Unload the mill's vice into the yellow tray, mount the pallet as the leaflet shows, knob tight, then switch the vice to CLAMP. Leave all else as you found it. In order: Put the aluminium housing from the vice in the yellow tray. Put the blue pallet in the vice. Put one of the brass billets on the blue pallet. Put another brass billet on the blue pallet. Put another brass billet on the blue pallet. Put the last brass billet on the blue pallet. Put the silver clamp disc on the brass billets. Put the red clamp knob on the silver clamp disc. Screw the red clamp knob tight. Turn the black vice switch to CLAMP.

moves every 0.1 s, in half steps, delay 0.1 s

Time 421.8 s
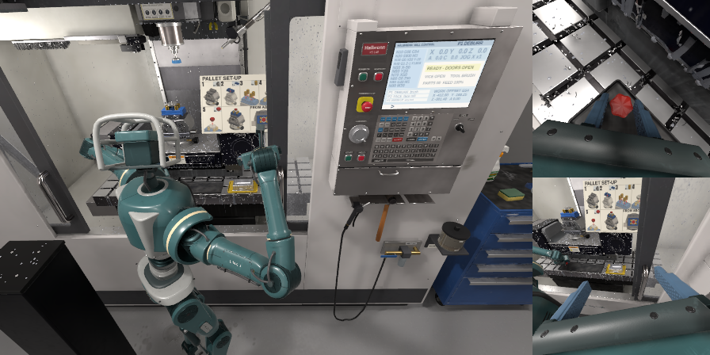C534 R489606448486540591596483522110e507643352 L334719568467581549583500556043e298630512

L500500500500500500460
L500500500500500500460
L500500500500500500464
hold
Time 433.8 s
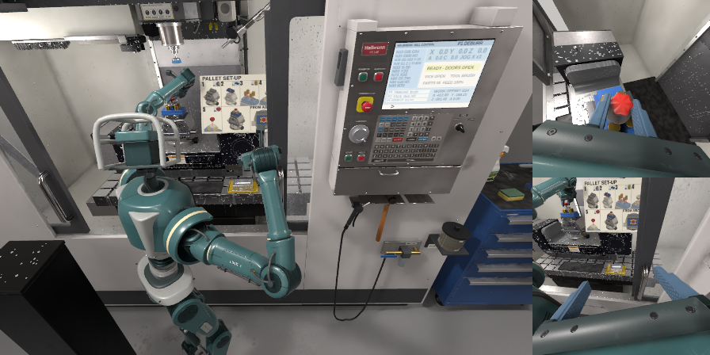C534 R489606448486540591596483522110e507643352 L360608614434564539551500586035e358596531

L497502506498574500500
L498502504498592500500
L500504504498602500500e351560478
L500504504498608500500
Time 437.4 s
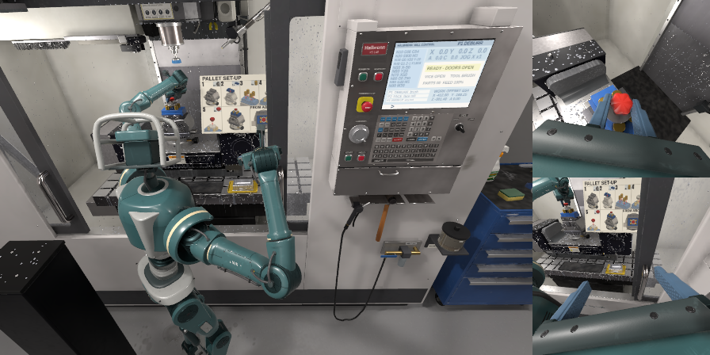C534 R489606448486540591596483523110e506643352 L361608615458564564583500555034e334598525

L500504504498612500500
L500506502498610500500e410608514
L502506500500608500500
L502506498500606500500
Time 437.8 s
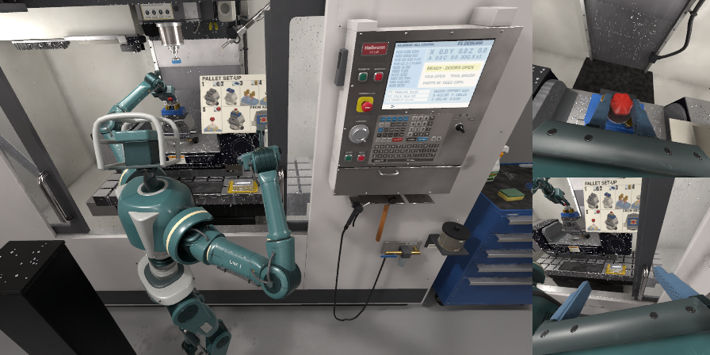C534 R489606448486540591596483523110e506643352 L363607615517564575597500477034e314618526

L500506498498600500500
L500506496498592500500
L498504498500572500500
L498504498500548500515
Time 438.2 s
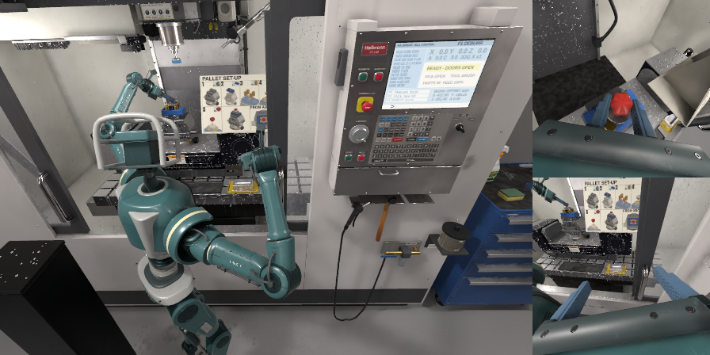C534 R489606448486540591596483522110e506643352 L363608614562564545559500419034e320618532

L496504500500512500510
L496502502500478500500
L496502504500444502500
L496500504500420502500e456526476
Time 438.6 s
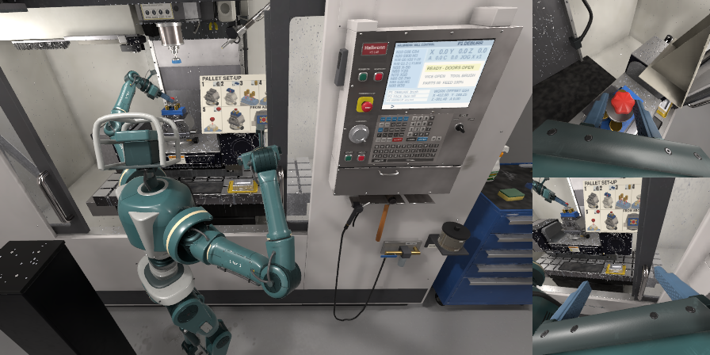C534 R489606448486540591596483523110e507643352 L362609614562565544558500419044e317619530

L498498504500404500500
L496498504500396500500
L494498503500392500500e527426474
L494498499500390500500
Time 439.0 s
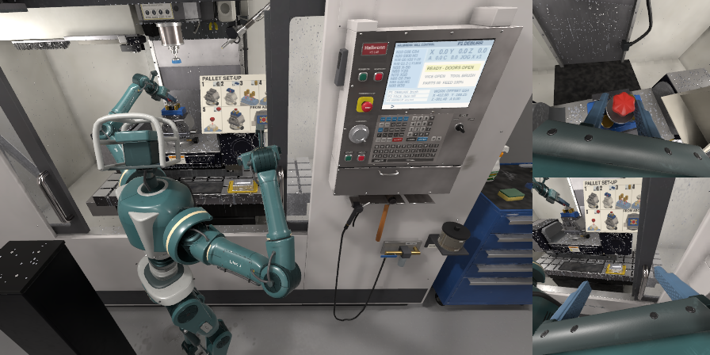C534 R489606448486540591596483522110e507643352 L362608615518565574597500477044e316613525

L494500499500390500500
L496500498502388500500
L498498498502396500500
L500498496502406500500
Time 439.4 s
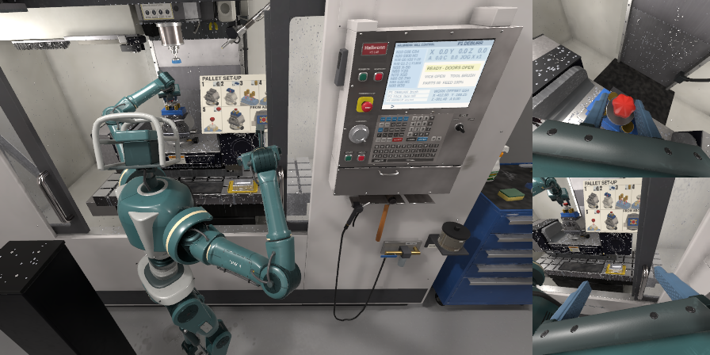C534 R489606448486540591596483522110e506643352 L360608615458564564584500554044e342595526

L501500494502426500500
L502500496500448500480
L500500498500484500500e527514515
L498500502500520500500
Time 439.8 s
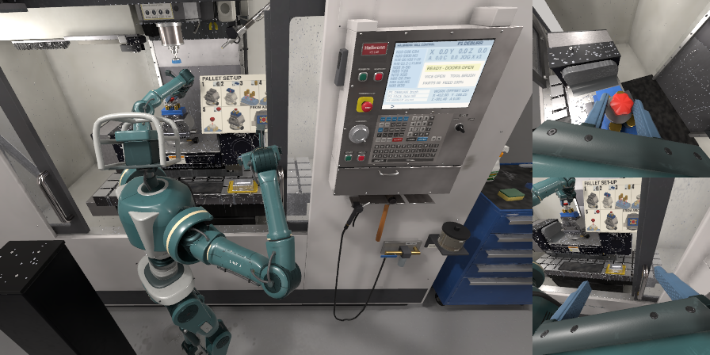C534 R489606448486540591596483522110e507643352 L360608614433564537549500587035e361596532

L496502504500554498500
L495502506498578498500
L497504506498596500500
L498504504498608500500
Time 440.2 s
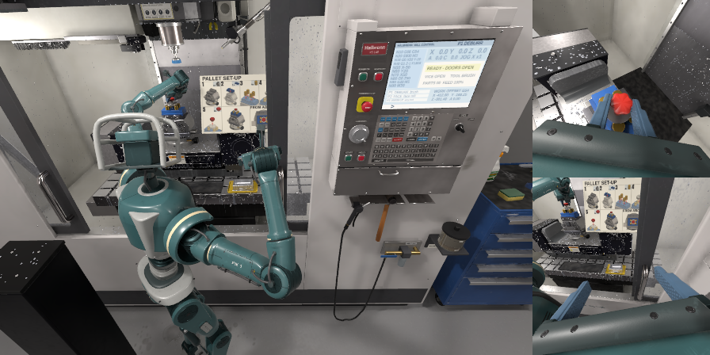C534 R489606448486540591596483523110e507643352 L361608614455564562581500559034e336596524

L500506504498612500500e364594495
L500506502498610500500
L502506502498610500500
L502506500500608500500
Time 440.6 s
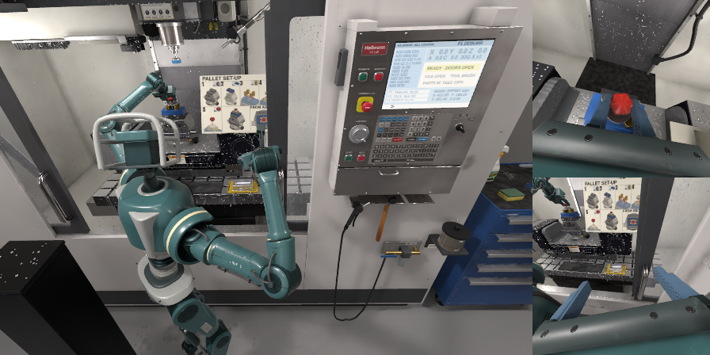C534 R489606448486540591596483523110e506643352 L363608615514564575598500482034e314616526

L500506498500604500500
L500506498500594500500
L500504496502578498500
L498504498502556498514
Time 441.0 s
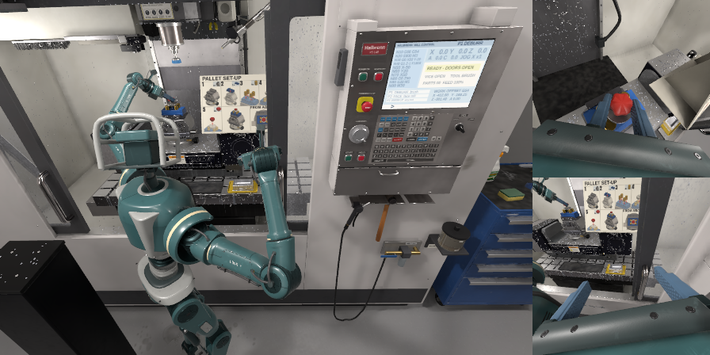C534 R489606448486540591596483522110e506643352 L363608614560565547561500421034e319618531

L496504500500520500510
L498498500500484500500
L498500500500450502500
L496500504500424502500e452530473
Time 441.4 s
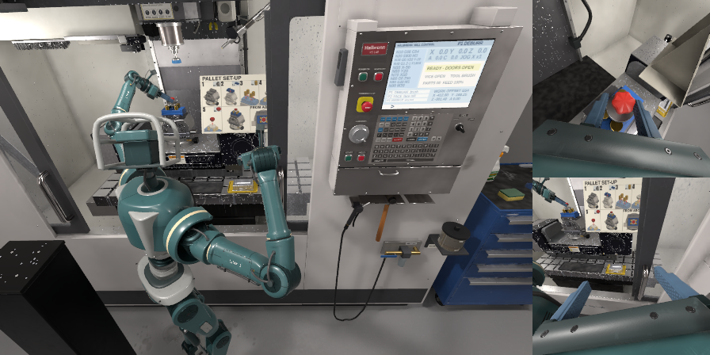C534 R489606448486540591596483522110e507643352 L363609614563565543557499418044e317619530

L495500506500408500500
L497500506500400500500
L496498502502394500500
L494496499502390500500e556408477
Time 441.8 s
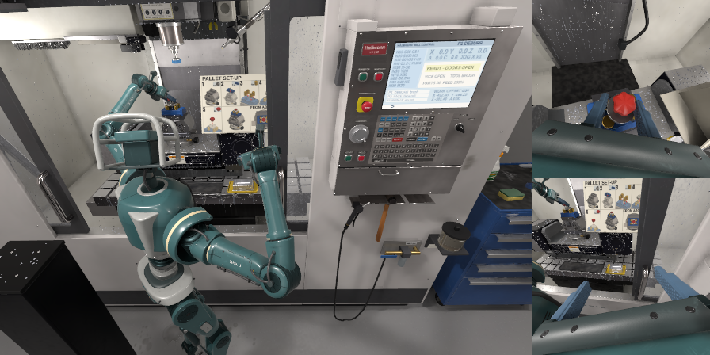C534 R489606448486540591596483522110e507643352 L362609615521565573596500472044e315613524

L494498499500390500500
L494500499500390500500
L496498498502394500500e639448533
L501498494502402500500
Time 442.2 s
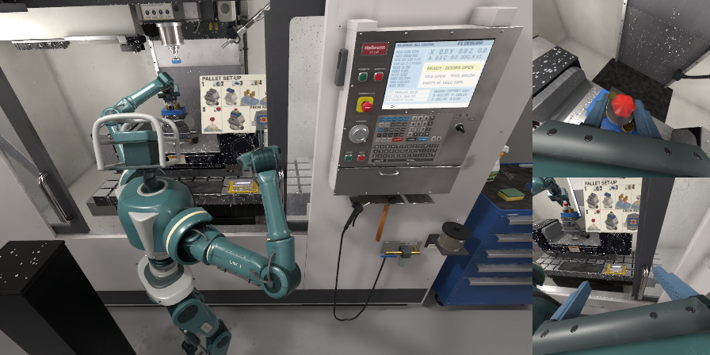C534 R489606448486540591596483522110e507643352 L360608615460564565586501551044e340596526

L503502494502422498500
L502500496502446500480
L498500498500478500500
L498500500500512500500
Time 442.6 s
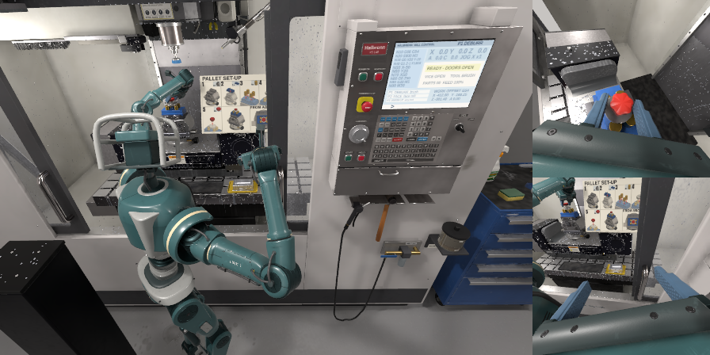C534 R489606448486540591596483522110e507643352 L360608614433564538550500587039e360597532

L496500504500546500500e414492476
L495500506498574500500
L495502506498592500500
L497504506498604500500
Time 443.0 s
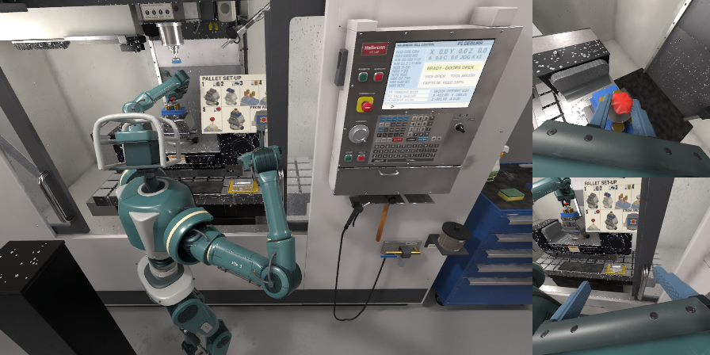C534 R489606448486540591596483522110e507643352 L361608614453565561579500561034e337597526

L499504506498610500500
L500504504498612500500e395608508
L502506502500610500500
L502506500500608498500
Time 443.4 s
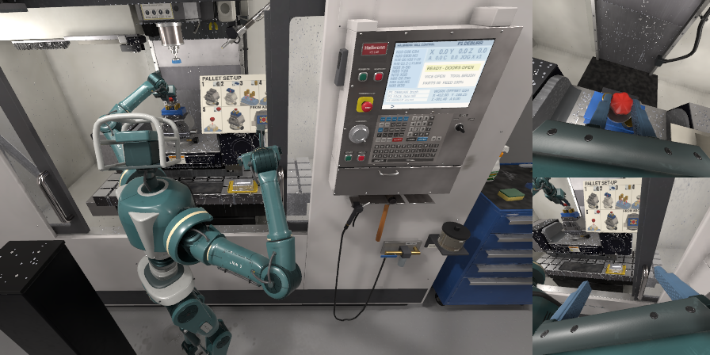C534 R489606448486540591596483523110e507643352 L362608614511564576599500485034e315617526

L502506500498604498500
L500506498500596500500
L500504498502580500500
L500502498502560500500
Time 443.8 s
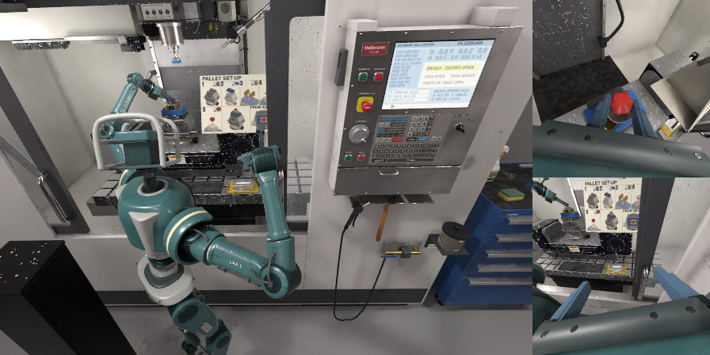C534 R489606448486540591596483522110e507643352 L363608614559564549564500423034e318619531

L498502498500538500500
L498502500
hold
hold
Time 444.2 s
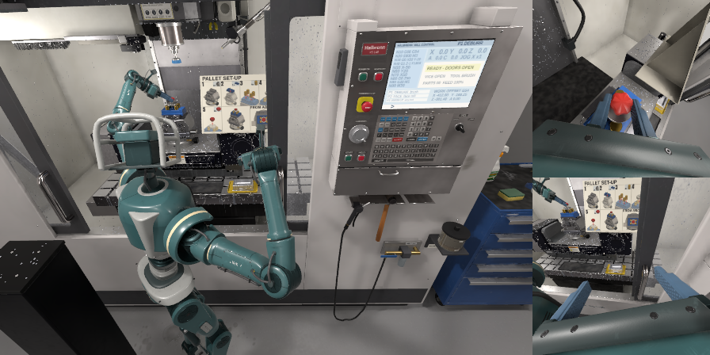C534 R489606448486540591596483522110e507643352 L363608614569564534545500411034e324616534

hold
L496504502500484500514
L496504502500464500510
L494504503500440502500e448534477
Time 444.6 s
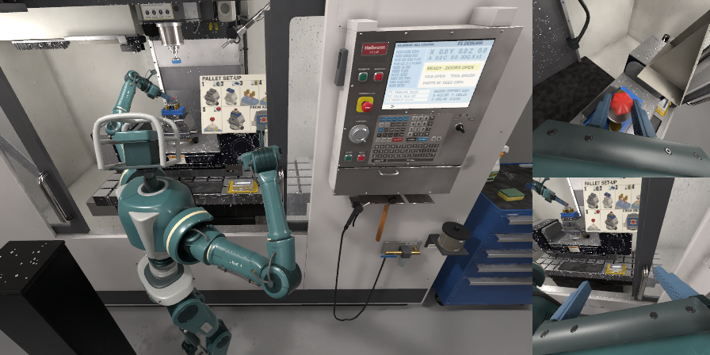C534 R489606448486540591596483523110e507643352 L363609614564564543556500417043e319619531

L496500504500420502500
L498498504500406500500
L498498504500396500500e500462476
L494498501500392500500
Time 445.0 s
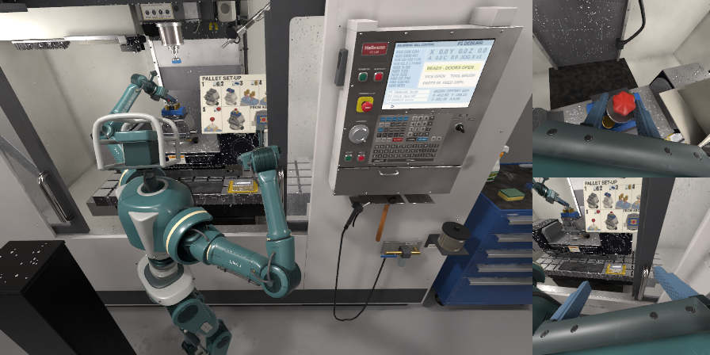C534 R489606448486540591596483522110e507643352 L362608615524565572595500469044e314618526

L494498499500390500500
L494498499502390500500
L496498498502390500500
L496498498502396500500
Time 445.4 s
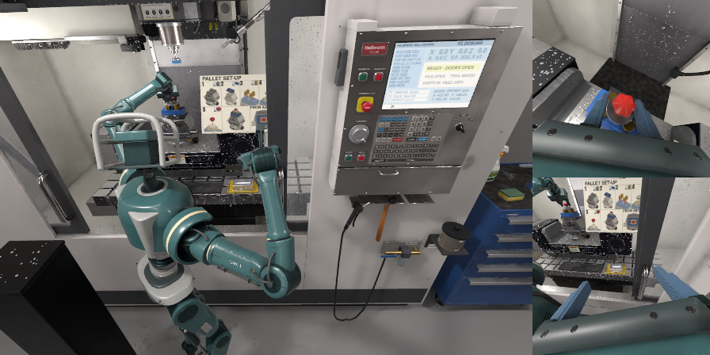C534 R489606448486540591596483522110e507643352 L360608615464564567588500547044e334598525

L500498496500406500500
L502500496500430498500
L502502496502454500480
L498500498502488500500
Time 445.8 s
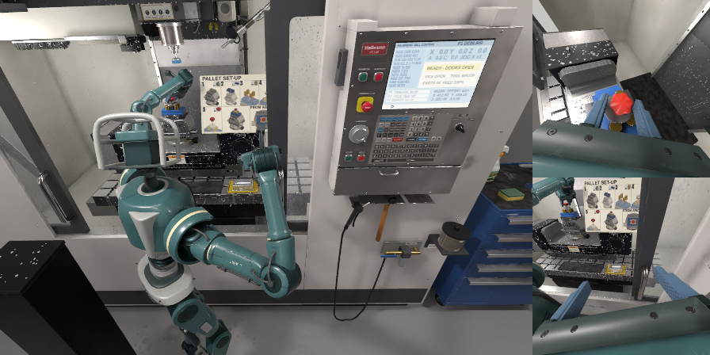C534 R489606448486540591596483522110e507643352 L360608614434564539550500586039e360596531

L498500500500522500500e455494488
L496500504498556500500
L496500504498580500500
L495502506498596500500
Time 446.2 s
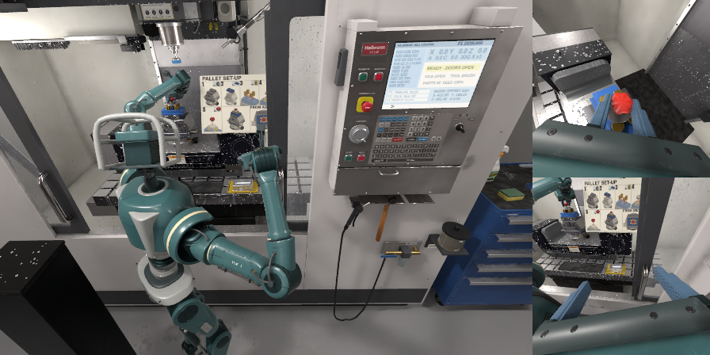C534 R489606448486540591596483522110e507643352 L361608614451564559577500564034e343595526

L498502504498606500500e351568480
L500504504498610500500
L500504502498612500500
L502504502500610500500
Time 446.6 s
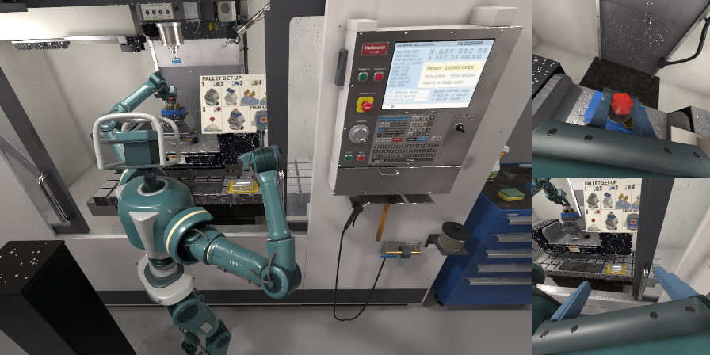C534 R489606448486540591596483523110e506643352 L362608615508565576599500490034e316612525

L502504500500608500500
L500504498500600498500
L500504498500592498500
L500502498500574498500
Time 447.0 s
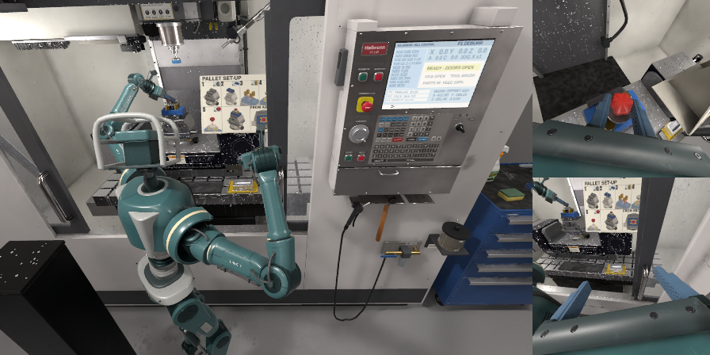C534 R489606448486540591596483522110e506643352 L363608614558564550566500425034e316620530

L498502498500552500515
L496502500500516500510
L496502502500480500500
L496502502500448500500e454532481
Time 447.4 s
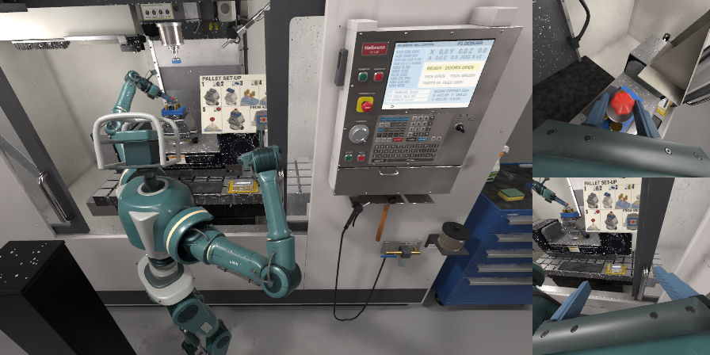C534 R489606448486540591596483523110e507643352 L363609614565565541554500416044e320618531

L496500504500422502500
L497498506500406500500
L496498504500398500500
L494500501500392500500e525432474
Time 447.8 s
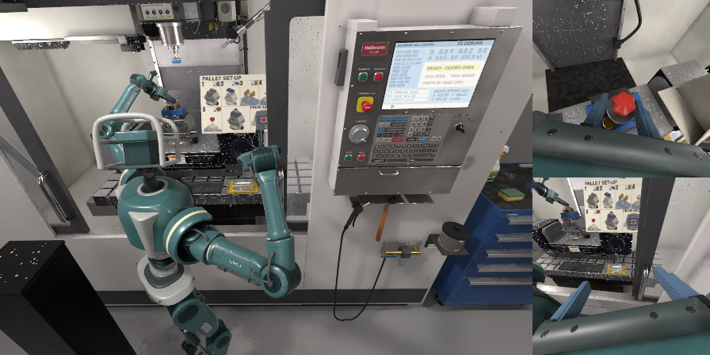C534 R489606448486540591596483522110e507643352 L362609615527565571594500465044e313618526

L494498499500390500500
L494498499500390500500
L494498497500388500500
L496498498502394500500
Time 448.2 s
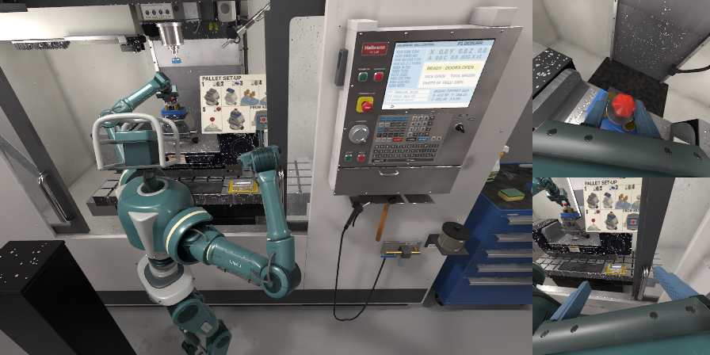C534 R489606448486540591596483522110e507643352 L360608615466565568590500545044e333598524

L500500496502404500500
L502500496502424500500
L502500496500448500480
L500500498500482500500
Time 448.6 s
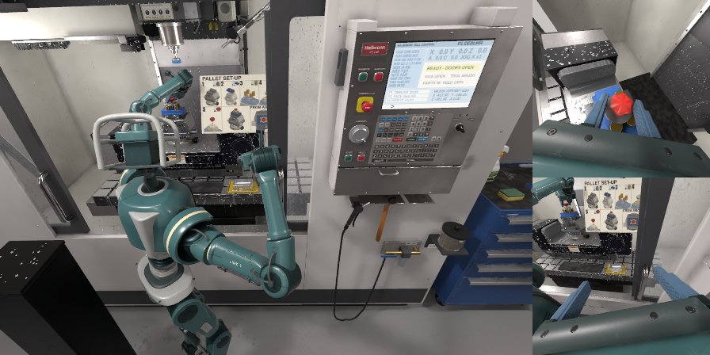C534 R489606448486540591596483522110e507643352 L360608614434564539551500586044e360596531

L498500500500516500500e465496493
L496500504500550500500
L496500504500576500500
L495502506498594500500
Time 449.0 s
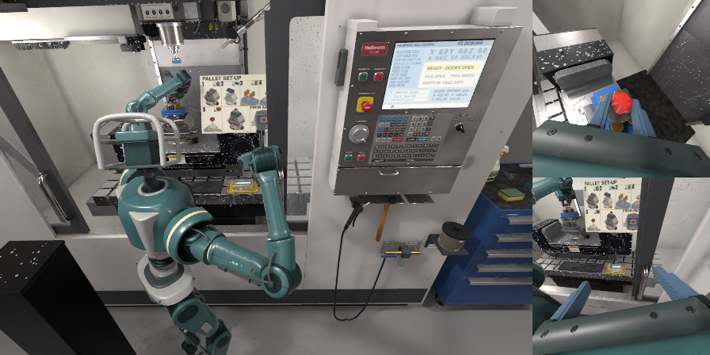C534 R489606448486540591596483523110e507643352 L361608614449564557575500567034e345595526

L498504504498606500500
L498504504498610500500e364592493
L500504502498612500500
L502506502500608500500
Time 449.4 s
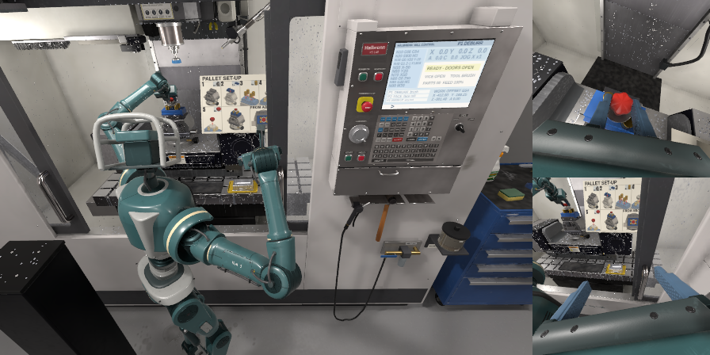C534 R489606448486540591596483523110e507643352 L362608615506565576600500493034e317611524

L502506500500606498500
L500506498500602500500
L500506498500596500500
L500504498500580500500
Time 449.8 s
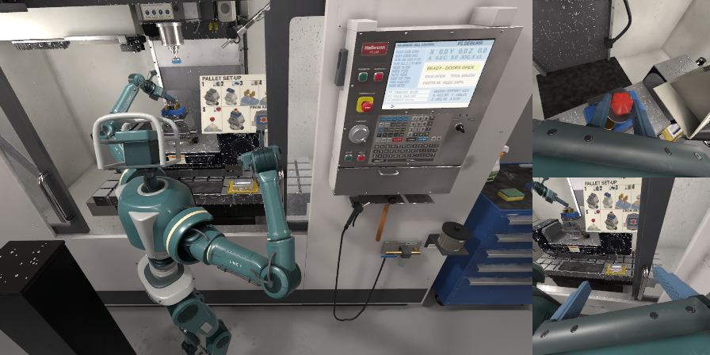C534 R489606448486540591596483522110e507643352 L363608614556564552568500427034e316620530

L500504498500558500514
L498504500500522500510
L498502502500488500500
L496500502500454502500
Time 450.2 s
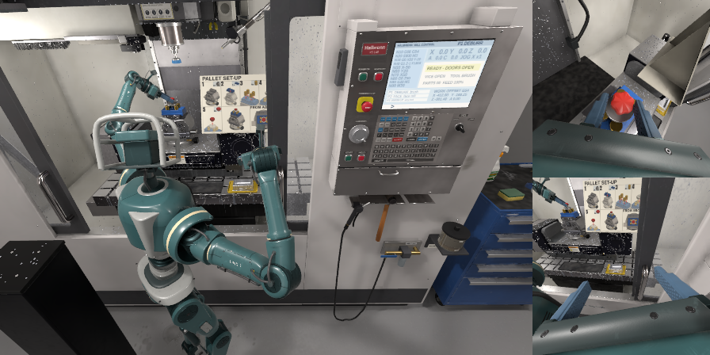C534 R489606448486540591596483523110e507643352 L363609614565564540552499415044e320617532

L496500504500426502500e452528475
L496500504500408500500
L496498504500400500500
L496498502500394500500
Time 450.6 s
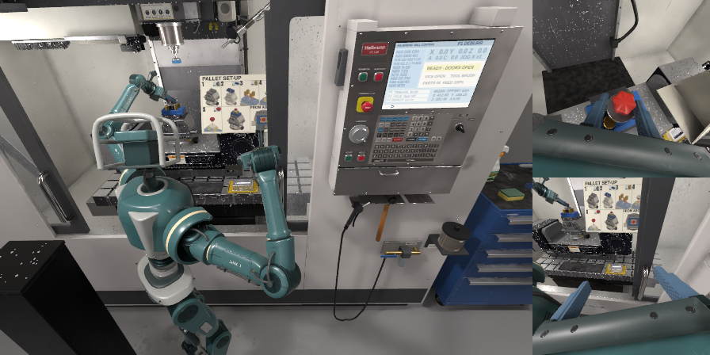C534 R489606448486540591596483523110e507643352 L362609615530565570592500461044e313618526

L494498499500390500500e554406477
L494498499500388500500
L496498500500390500500
L498498498502394500500e640446531
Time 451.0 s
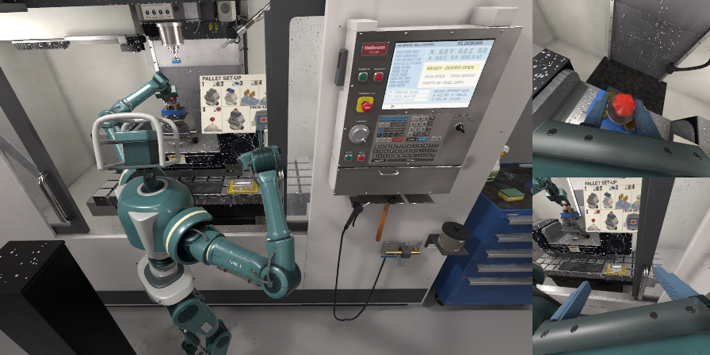C534 R489606448486540591596483522110e507643352 L360608615469565569591500541044e331598523

L498498496502402500500
L500502496502420500500
L502500496502442500500
L500500496500466500500
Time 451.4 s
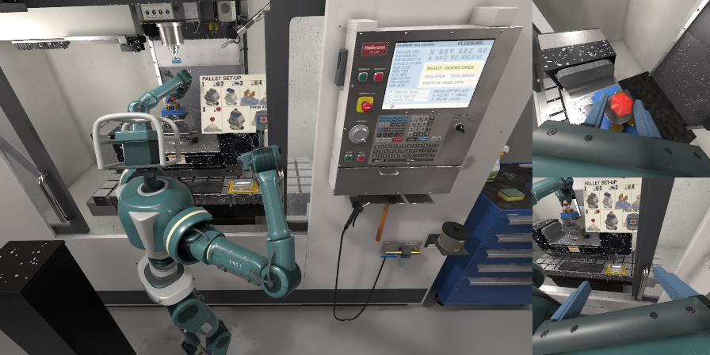C534 R489606448486540591596483522110e507643352 L360608614435564540552500585044e359596531

L498500498500486500500
L498500500500496500500
hold
hold
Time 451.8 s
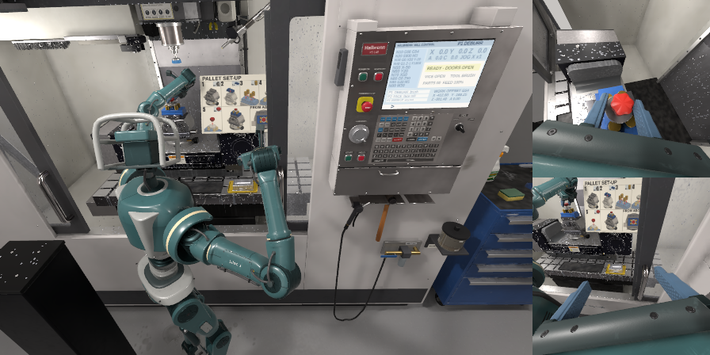C534 R489606448486540591596483522110e507643352 L360608614432564535546500589044e363597533

hold
L498500502500516500480e465494493
L498500502500536500500
L496500504500560500500
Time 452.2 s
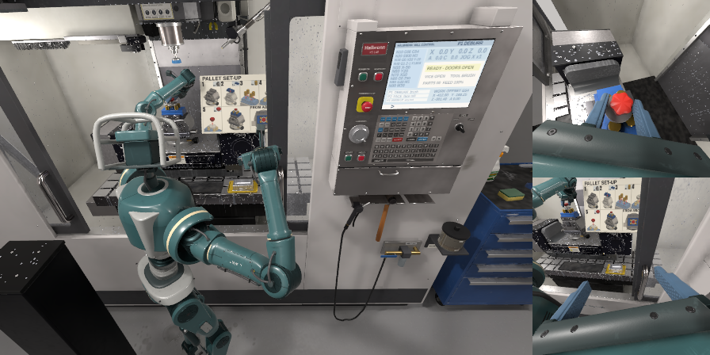C534 R489606448486540591596483523110e507643352 L360608614437564544557500582036e355596531

L498502504498580500500
L498502504498598500500
L500504504498606500500e355574482
L500504502498610500500
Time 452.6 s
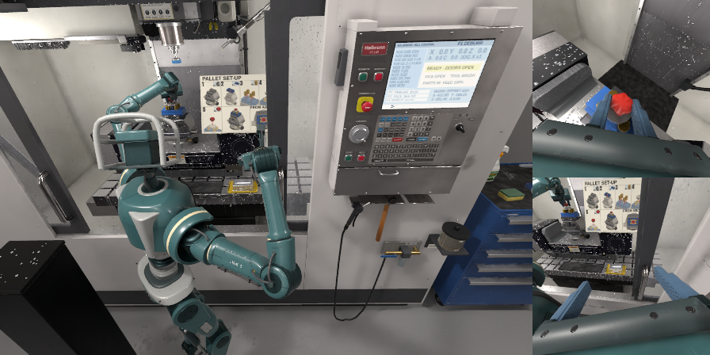C534 R489606448486540591596483523110e507643352 L362608615479564574596500527035e325603524

L500506502498610500500
L502506500498608500500
L502506498498606500500
L500506498498598500500
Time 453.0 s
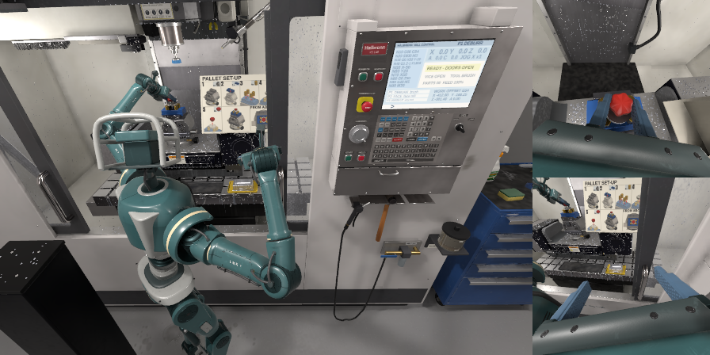C534 R489606448486540591596483523110e507643352 L363608614539564566586500449035e313621528

L498506498498590500500
L498504498500572498500
L498504498500548498514
L496504500500512500509
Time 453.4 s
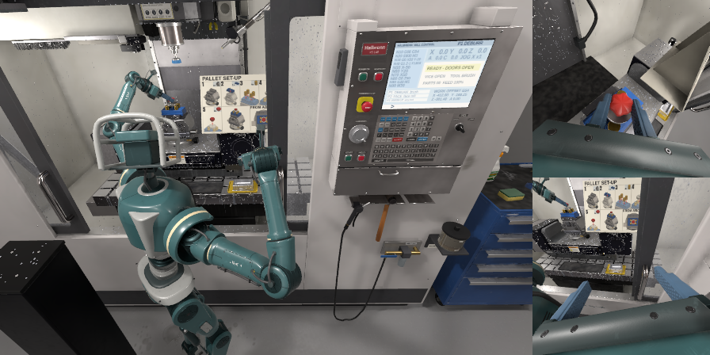C534 R489606448486540591596483522110e507643352 L363609614567564537549500413040e321617533

L496500502500476502500
L496500502498444502500e458528482
L496500504498422500500
L497500506500404500500
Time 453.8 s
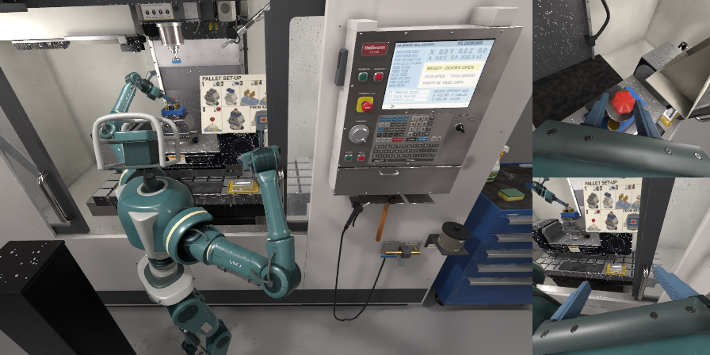C534 R489606448486540591596483522110e507643352 L362609614550565557575500434044e314622529

L496500504500396502500
L494498501500392502500e528428477
L494498499500390500500
L494500499502388500500
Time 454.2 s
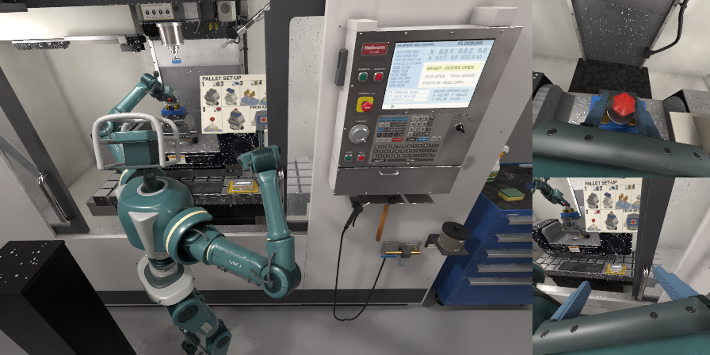C534 R489606448486540591596483522110e507643352 L361609615495565576600500507044e320608524

L494498499502390500500
L498498498502396500500
L500498496502406500500
L503500494502426500500
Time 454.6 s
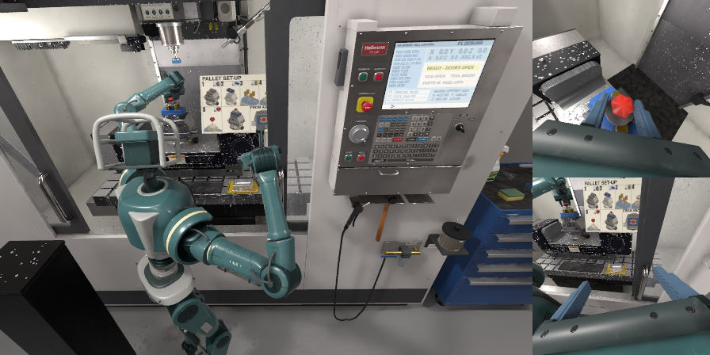C534 R489606448486540591596483522110e507643352 L360608614443564551567500574044e349595528

L502500496500450498480
L498500498500484500500
L498500500500520500500
L496502504500554500500e400490470
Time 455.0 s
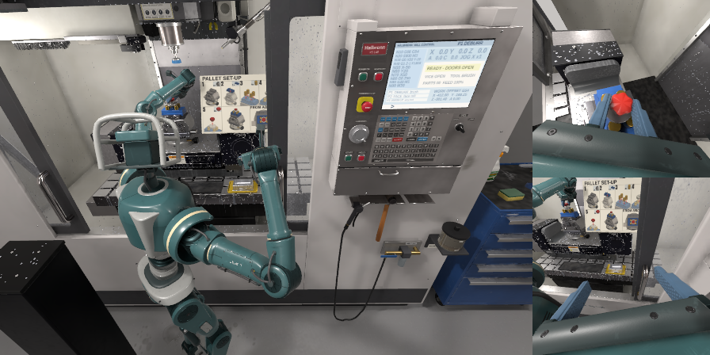C534 R489606448486540591596483522110e507643352 L360609614436564542555500583035e357595530

L496502504498576500500
L497504506498594500500
L498504504498606500500
L500506504498612500500
